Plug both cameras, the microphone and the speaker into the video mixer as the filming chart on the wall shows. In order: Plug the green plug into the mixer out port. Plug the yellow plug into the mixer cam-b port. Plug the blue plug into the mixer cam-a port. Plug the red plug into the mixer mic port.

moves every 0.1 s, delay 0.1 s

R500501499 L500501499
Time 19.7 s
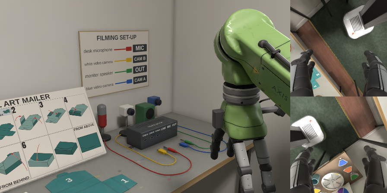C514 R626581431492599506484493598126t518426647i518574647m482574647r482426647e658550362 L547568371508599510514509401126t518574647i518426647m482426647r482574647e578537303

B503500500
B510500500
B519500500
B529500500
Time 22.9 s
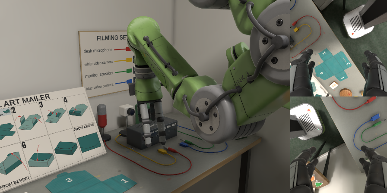C514 R585588494506599509469493595111t518436647i518564647m482564647r482436647e617550424 L506568431508599510514509401126t518574647i518426647m482426647r482574647e537537364

R490530518511472473500t500506500i500489500m500489500r500511500
R488525522513469472500t500505500i500489500m500489500r500511500
R487518524514468472500t500505500i500489500m500489500r500511500
R487511526514468473500t500507500i500489500m500489500r500511500
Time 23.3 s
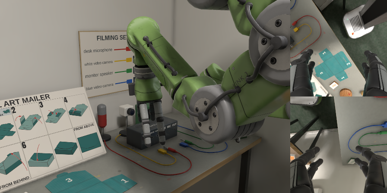C514 R580600504538585536429502570088t518445647i518549647m482549647r482451647e611554428 L506568431508599510514509401126t518574647i518426647m482426647r482574647e537537364

R488505528515468473500t500508500i500489500m500489500r500511500
R489500531514467473500t500509500i500489500m500489500r500511500
R489496532513467472500t500509500i500488500m500488500r500512500
R491493532513468471500t500509500i500489500m500489500r500511500
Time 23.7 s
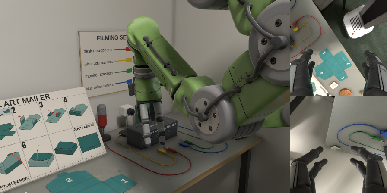C514 R576600518543559568410525534064t518456647i518536647m482536647r482464647e609557428 L506568431508599510514509401126t518574647i518426647m482426647r482574647e537537364

R493491532512469470500t500508500i500494500m500494500r500506500
R495490531511470469500t500511500i500496500m500496500r500504500
R497489529510471468500t500503499i500494498m500494498r500506498
R499490526509472466500t500513497i500479494m500479494r500521494
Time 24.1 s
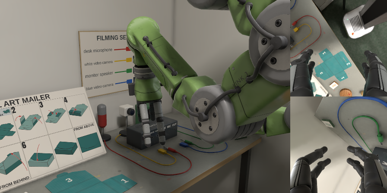C514 R572595532528531591421561503046t518467647i518528647m482528647r482472647e612558426 L506568431508599510514509401126t518574647i518426647m482426647r482574647e537537364

R500492523508473465500t500504500i500501500m500501500r500499500
R501495519507474465500t500509499i500494499m500494499r500506499
R501496516506475464500t500499501i500511502m500511502r500489502
R500498512506476463500r500493501
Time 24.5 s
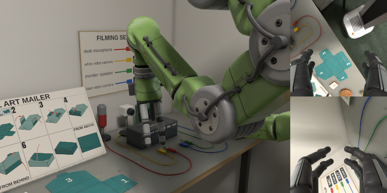C514 R571591541504514599463592488031t518474646i518522645m482522645r482478645e616559423 L506568431508599510514509401126t518574647i518426647m482426647r482574647e537537364

R498501509506476463500
R496504506505476463500i500503501m500503501r500497501
R494506503504476463500
R491507500504476463500
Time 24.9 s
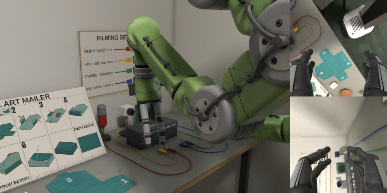C514 R569592544480512597513599490041t518472646i518529646m482529646r482471647e618559421 L506568431508599510514509401126t518574647i518426647m482426647r482574647e537537364

R487509498505475464500
R485512496504473463500
R484513495504472462500
R487514495503472462500e496496510
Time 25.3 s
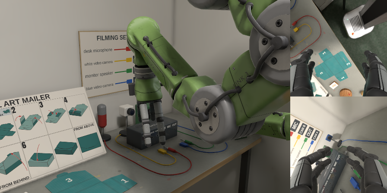C514 R561597542453527584566574513041t518472646i518529647m482529647r482471647e618558422 L506568431508599510514509401126t518574647i518426647m482426647r482574647e537537364

R490512496503471462500e495497514
R492511496502471462500e494496518
R491509496502472463500
R492508496502476466500
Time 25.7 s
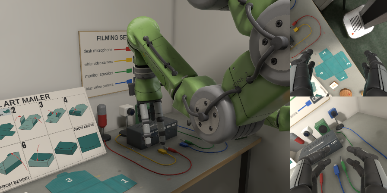C514 R557602541444550566583535543041t518472646i518529647m482529647r482471647e616557426 L506568431508599510514509401126t518574647i518426647m482426647r482574647e537537364

R493506497501480471500
R495505497500485478500
R497503498500490485500
R498502498500495492500
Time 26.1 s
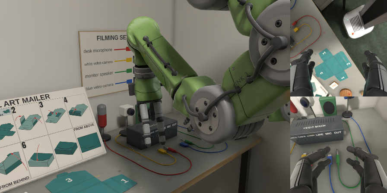C514 R554606539452570553575502566041t518472646i518529647m482529647r482471647e613554435 L506568431508599510514509401126t518574647i518426647m482426647r482574647e537537364

R499500499500498497500
hold
hold
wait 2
R500502499
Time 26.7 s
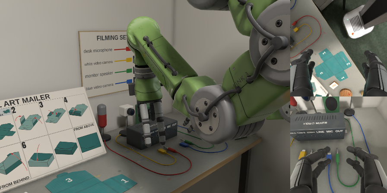C514 R554606539453572552574500567041t518472646i518529647m482529647r482471647e612554435 L506568431508599510514509401126t518574647i518426647m482426647r482574647e537537364

hold
hold
hold
R501507498t500504500i500495500m500495500r500505500
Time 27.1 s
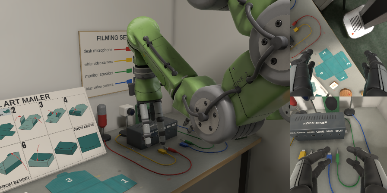C514 R554606539453572552574500567041t518472646i518529647m482529647r482471647e612554435 L506568431508599510514509401126t518574647i518426647m482426647r482574647e537537364

R500514497
R500522497t500504500i500495500m500495500r500505500
R500526497t500504500i500495500m500495500r500505500
R500526497500499500500t500504500i500495500m500495500r500505500
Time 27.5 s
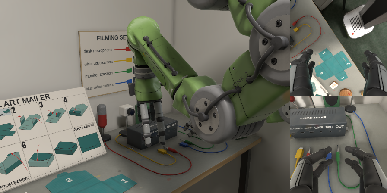C514 R554613538453572552574500567032t518476646i518524647m482524647r482476647e612555435 L506568431508599510514509401126t518574647i518426647m482426647r482574647e537537364

R500523497t500504500i500495500m500495500r500505500
R500516498t500504500i500495500m500495500r500505500
R500511498t500504500i500495500m500495500r500505500
R500507499t500504500i500495500m500495500r500505500
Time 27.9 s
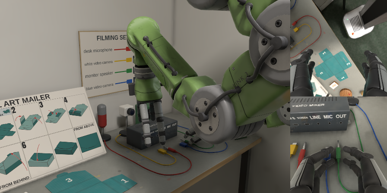C514 R554621537453572551573500568019t518482646i518517647m482517647r482483647e612557436 L506568431508599510514509401126t518574647i518426647m482426647r482574647e537537364

R500505499t500504500i500495500m500495500r500505500
Rt500504500i500495500m500495500r500505500
Rt500504500i500495500m500495500r500506500
Rt500504501i500495500m500494500r500506500
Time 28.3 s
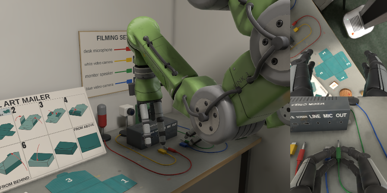C514 R553621537452571551573500568010t518486646i518512647m482513647r482486647e611557437 L506568431508599510514509401126t518574647i518426647m482426647r482574647e537537364

Rt500504501i500495500m500494500r500506500
Rt500505500i500494500m500494500r500506500
R502505499t500506499m500499499r500502499
Rt500504498i500495498m500493497r500508497
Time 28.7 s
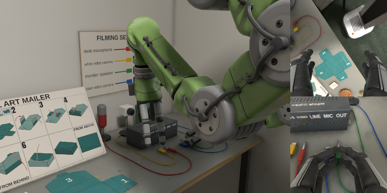C514 R553621537452571551573500568000t518492647i518506647m482509648r482489648e611557437 L506568431508599510514509401126t518574647i518426647m482426647r482574647e537537364

Rt500512493i500482489m500480489r500521489
Rt500506496i500490494m500488494r500514494
Rt500507497i500490495m500487495r500515494
Rt500518491i500475485m500472484r500529484
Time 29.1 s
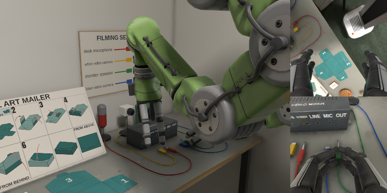C514 R553621537452571551574500568000t518493646i518505646m482507646r482490647e611557437 L506568431508599510514509401126t518574647i518426647m482426647r482574647e537537364

Rt500528483i500462472m500460471r500542471
Rt500528482i500461470m500459469r500543469
Rt500527482
hold
Ri500462471
R501504499
R501501499
R501497499
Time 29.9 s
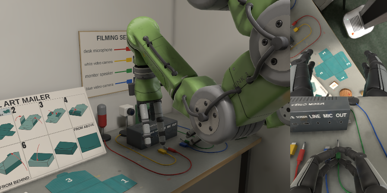C514 R553621537452571551574500568000t518495645i518504645m482507646r482490647e611557437 L506568431508599510514509401126t518574647i518426647m482426647r482574647e537537364

R501488500500499499500
R500480502500499499500
R499479509499499499500
R496483516499499499500
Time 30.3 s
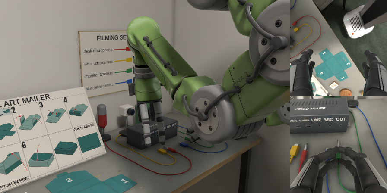C514 R553617538453572551573500568000t518495645i518504645m482507647r482491647e612556436 L506568431508599510514509401126t518574647i518426647m482426647r482574647e537537364

R492491520499499499500
R490498519
R491501513
R494501506500499500500
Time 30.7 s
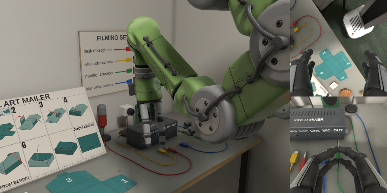C514 R550613546453573549572500569000t518495645i518504645m482507647r482491647e608553446 L506568431508599510514509401126t518574647i518426647m482426647r482574647e537537364

R498501501
R500500500500500500500
hold
hold
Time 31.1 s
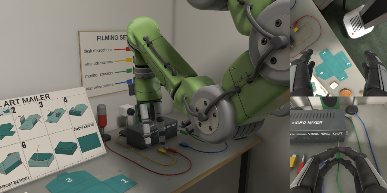C514 R549613547453574549572500570000t518495645i518504645m482507647r482491647e607553447 L506568431508599510514509401126t518574647i518426647m482426647r482574647e537537364

hold
hold
R498501501
R496501502
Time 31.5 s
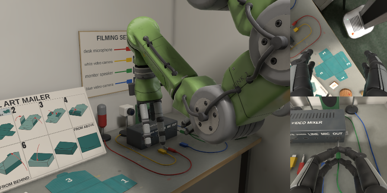C514 R549613547453574548572500570000t518495645i518504645m482507647r482491647e607553447 L506568431508599510514509401126t518574647i518426647m482426647r482574647e537537364

R496500503
R496500503
R496500503
R497501503
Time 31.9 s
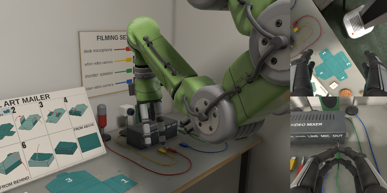C514 R547613549453574549572500570000t518495645i518504645m482507647r482491647e606552448 L506568431508599510514509401126t518574647i518426647m482426647r482574647e537537364

R497500503
R496500503
R496500503
R496500503
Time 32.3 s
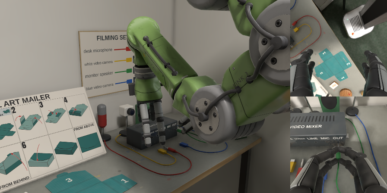C514 R546613550453574549572500570000t518495645i518504645m482507647r482491647e605552450 L506568431508599510514509401126t518574647i518426647m482426647r482574647e537537364

R496500504500500500500
R495500505
R494500506
R495500505
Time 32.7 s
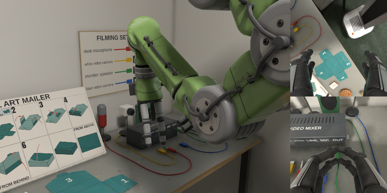C514 R545613551453574548572500570000t518495645i518504645m482507647r482491647e604551452 L506568431508599510514509401126t518574647i518426647m482426647r482574647e537537364

R494500506
R493500507
R492500508
R490500510
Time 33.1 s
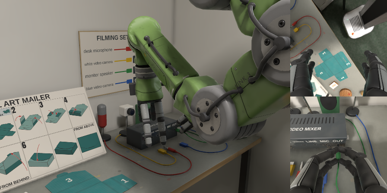C514 R544613552454575548572500570000t518495645i518504645m482507647r482491647e603550454 L507568431507599510514509401126t518574647i518426647m482426647r482574647e537537364

R489500511
R489500512
R490501510
R499502501500500500500
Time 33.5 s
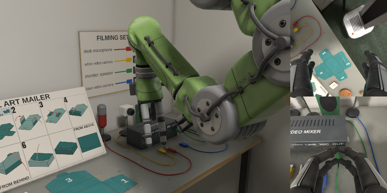C514 R542613554454575547572500570000t518495645i518504645m482507646r482491647e602549457 L507568431507599510514509401126t518574647i518426647m482426647r482574647e537537364

hold
hold
hold
hold
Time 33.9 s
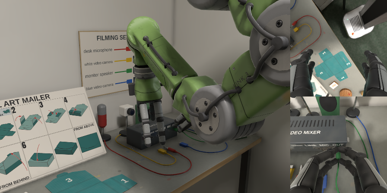C514 R542613554454575547572500570000t518495645i518504645m482507647r482491647e602549456 L506568431508599510514509401126t518574647i518426647m482426647r482574647e537537364

hold
R500503499
R501504498
hold
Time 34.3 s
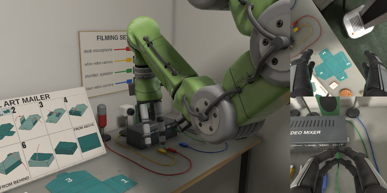C514 R542613554454575547572500570000t518495645i518504645m482507647r482491647e602549456 L506568431508599510514509401126t518574647i518426647m482426647r482574647e537537364

hold
hold
R500501499500500500500
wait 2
R501501500
R500500499
hold
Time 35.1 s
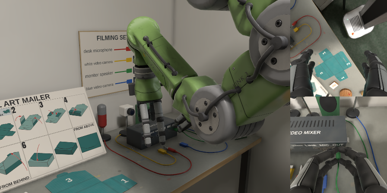C514 R542613554454575548572500570000t518495645i518504645m482507647r482491647e602550456 L506568431508599510514509401126t518574647i518426647m482426647r482574647e537537364

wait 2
Rt500525483i500463472m500460470r500541470
Rt500514491i500476484m500473482r500528482
Rt500493499i500503498m500500496r500502496
Rt500479502i500521501m500518500r500484500
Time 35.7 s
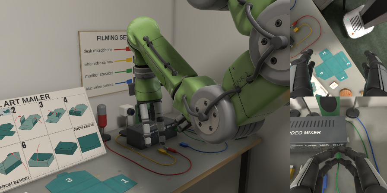C514 R542613554454575548572500570000t518493645i518504645m482508646r482491646e602550455 L506568431508599510514509401126t518574647i518426647m482426647r482574647e537537364

Rt500480502i500523502m500521500r500480500
Rm500521502r500480502
Rm500509500r500492500
Rm500502500
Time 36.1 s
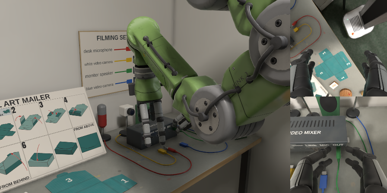C514 R542613554454575548572500570036t518474647i518525646m482528646r482472647e602550455 L506568431508599510514509401126t518574647i518426647m482426647r482574647e537537364

R501501500m500499500r500501500
R501502499r500501500
R501501498
R502495495m500499500
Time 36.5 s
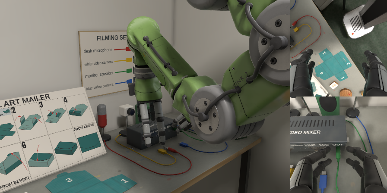C514 R542613554454575548572500570038t518473647i518527647m482528646r482473646e602550455 L506568431508599510514509401126t518574647i518426647m482426647r482574647e537537364

R501488491501500501500
R496485482502500502500
R489486473503500503500
R481492464504501504500
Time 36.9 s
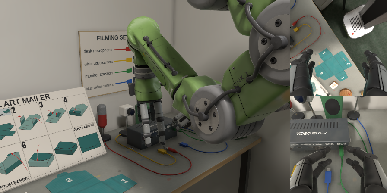C514 R541607547452573549572500570038t518473647i518527647m482527646r482473646e605551448 L506568431508599510514509401126t518574647i518426647m482426647r482574647e537537364

R476497458505501504500
R474500456505501504500
R473501457504500505500
R473505456504500505500
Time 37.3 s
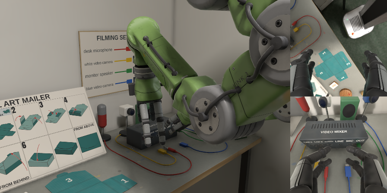C514 R530606530449566555573500568038t518473647i518527647m482527646r482473646e608554435 L506568431508599510514509401126t518574647i518426647m482426647r482574647e537537364

R476509460505500505500
R482518469504500504500
R489524480503500504500
R495523490502500503500
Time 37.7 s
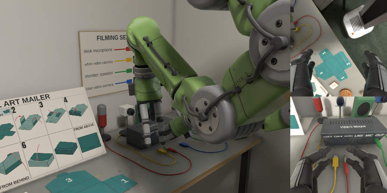C514 R522612517446560559573500568038t518473647i518527647m482527646r482473646e610557429 L506568431508599510514509401126t518574647i518426647m482426647r482574647e537537364

R499517495502500502500
R500509499
hold
hold
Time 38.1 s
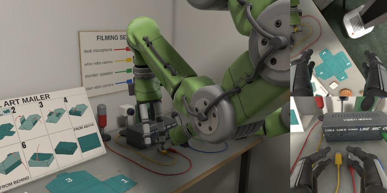C514 R521617516445558560573500568038t518473647i518527647m482527646r482473646e610558429 L506568431508599510514509401126t518574647i518426647m482426647r482574647e537537364

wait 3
R501500500
hold
hold
Rt500501500
R500506499t500505500i500495500m500496500r500505500
R500512499
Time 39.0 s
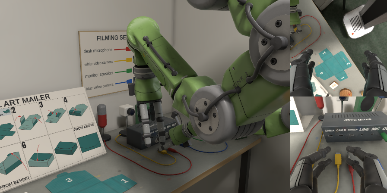C514 R521617516445558560573500568036t518475647i518526647m482526646r482474646e610558429 L506568431508599510514509401126t518574647i518426647m482426647r482574647e537537364

R500513499t500505500i500495500m500496500
R501510499t500505500i500495500m500496500r500505500
R501508499t500505500i500495500m500496501r500505500
R502508498t500505500i500495500m500497501
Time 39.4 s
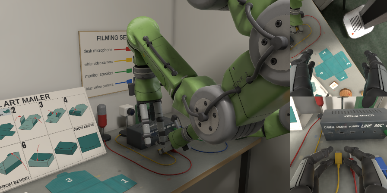C514 R521620516445558560573500568023t518481647i518520647m482519646r482480646e609558430 L506568431508599510514509401126t518574647i518426647m482426647r482574647e537537364

R502508498t500505500i500495500m500497501r500505500
R502507499t500505500i500495500m500496500r500505500
Rt500505500i500495500m500501500r500499500
Rt500505500i500495500m500501500r500499500
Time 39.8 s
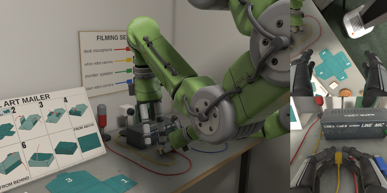C514 R521620516445558560573499568011t518488647i518514647m482517647r482482647e609558430 L506568431508599510514509401126t518574647i518426647m482426647r482574647e537537364

Rt500505500i500495500
Rt500505500i500495500
Rt500505500i500495500
Ri500495500
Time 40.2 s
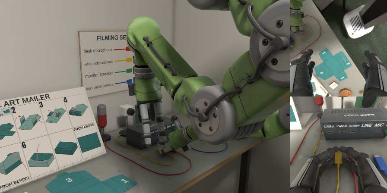C514 R521620516445558560573499568000t518493647i518509647m482517646r482481647e609558430 L506568431508599510514509401126t518574647i518426647m482426647r482574647e537537364

Rt500503498i500495498m500496499r500506498
Rt500512493i500482490m500482493r500520492
Rt500507496i500490495m500490497r500512496
Rt500502499i500497498m500497499r500504499
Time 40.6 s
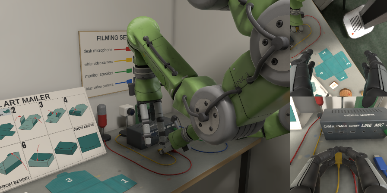C514 R521620516445558560573499568000t518495646i518506646m482516646r482483646e609558430 L506568431508599510514509401126t518574647i518426647m482426647r482574647e537537364

Rt500501499i500498499
R501506498t500501499
R501502498t500499499i500499499r500505499
R502497499t500496500i500503500m500496500r500505500
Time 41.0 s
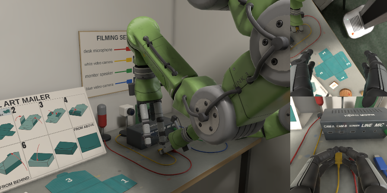C514 R521620516445558560573499568000t518494646i518507646m482516646r482483646e609558430 L506568431508599510514509401126t518574647i518426647m482426647r482574647e537537364

R502488500500500501500t500494501i500505501m500495501
R500480502501500502500r500506500
R498478509502499502500m500493500r500507499
R495482517502499502500i500501500m500493498r500508498
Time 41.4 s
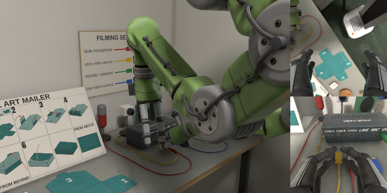C514 R521615517444557560573500568007t518488647i518511647m482517648r482483648e610558429 L506568431508599510514509401126t518574647i518426647m482426647r482574647e537537364

R491491520502499502500m500492498r500509498
R489499518m500491497r500509497
R491502513501500501500m500490497r500510497
R494501507m500489496r500511496
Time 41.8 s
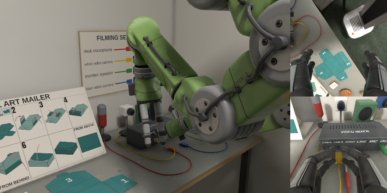C514 R517611525442555561572500569008t518488647i518512647m482516649r482484648e605557434 L506568431508599510514509401126t518574647i518426647m482426647r482574647e537537364

R498501502m500488496r500512496
Rm500488495r500512495
Rm500487495r500513495
R501501499m500486494r500514495
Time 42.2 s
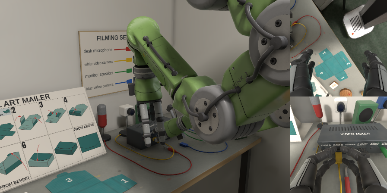C514 R516611526442554561573500569008t518488647i518512647m482516648r482484648e604556435 L506568431508599510514509401126t518574647i518426647m482426647r482574647e537537364

Rm500485494r500514495
Rm500485493r500515494
Rm500484493r500516494
R500501499m500483493r500516493
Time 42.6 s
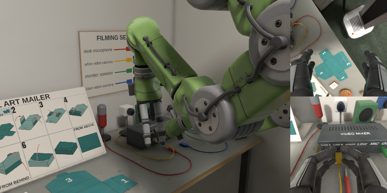C514 R516612526442554561573500569008t518488647i518512647m482516648r482484648e604556435 L506568431508599510514509401126t518574647i518426647m482426647r482574647e537537364

Rr500517493
Rm500482493r500518493
Rm500481492r500518492
Rm500480492r500519492
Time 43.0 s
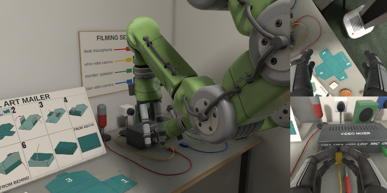C514 R516612526442554561573500569008t518488647i518512647m482516648r482484648e604556435 L506568431508599510514509401126t518574647i518426647m482426647r482574647e537537364

R500500500
R499499502500499501500m500479491r500520491
R498499503m500478491r500521491
R497500503
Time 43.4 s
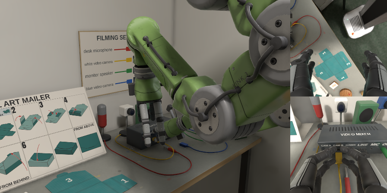C514 R515611527441554560572500569008t518488647i518512647m482516648r482485647e604556436 L506568431508599510514509401126t518574647i518426647m482426647r482574647e537537364

R497500503m500477490r500522491
R497500503m500476490r500522490
R497500503m500476489r500523490
R496500504m500475489
